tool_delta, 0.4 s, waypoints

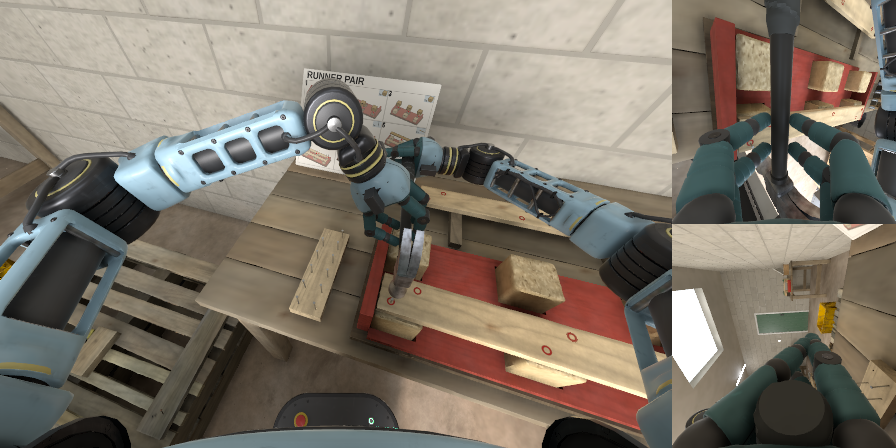R 97 328 475, -98 2 21, 1 100 -5, 0, tips 19 22 128, 19 31 141, -19 9 139, -19 -13 140. L 118 319 252, 56 82 -13, 81 -57 -14, 17, tips 18 13 130, 19 -21 131, -19 -22 130, -19 12 131. Base. Head 0 50. Camera 515, 0 77 63, 100 0 0

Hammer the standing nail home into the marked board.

R499499500499500505500t500532465i500441480m500491498r500500500 L500500500500500500522t500514501i500493500m500492501r500515500 B500500500 E500500
